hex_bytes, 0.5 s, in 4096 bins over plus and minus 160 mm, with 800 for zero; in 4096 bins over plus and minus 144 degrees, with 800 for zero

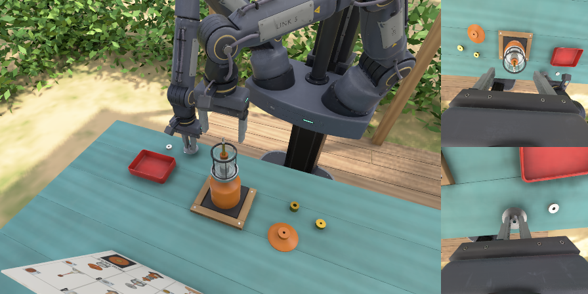R -137 672 662, 0 100 0, -92 0 40, 17. L -10 417 455, 0 100 0, -92 0 40, 84. Base. Camera 710, -3 72 70, 100 4 0

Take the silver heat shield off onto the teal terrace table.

8027FF8AD800800800E1680780FAD68008008003BE800800800
